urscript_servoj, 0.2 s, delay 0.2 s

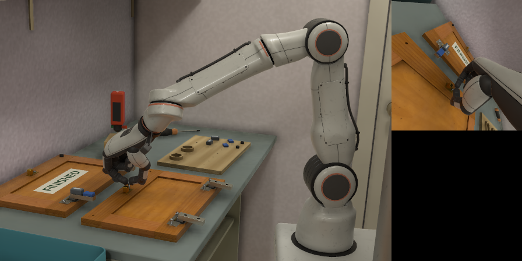R joints -8 2 118 -60 45 35, 595 -40 837, -8 -33 -94, 97 -23 0, 0, tips 24 54 154, 27 77 157, 9 62 97, -14 58 87, -30 57 78. Torso joints 317. Camera 274 1383 1391, 10 -96 -26, -99 -11 3
servoj([-0.1324, 0.0267, 2.0623, -1.0439, 0.7938, 0.6054])
rq_move(255)
set_thumb([0.024, 0.054, 0.154])
set_index([0.027, 0.077, 0.157])
set_middle([0.009, 0.062, 0.097])
set_ring([-0.014, 0.058, 0.087])
set_little([-0.030, 0.057, 0.078])
set_torso([0.317])

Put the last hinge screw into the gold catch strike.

servoj([-0.1300, 0.0293, 2.0646, -1.0459, 0.7867, 0.6112])
set_thumb([0.025, 0.057, 0.153])
set_index([0.027, 0.074, 0.155])
set_ring([-0.015, 0.058, 0.087])
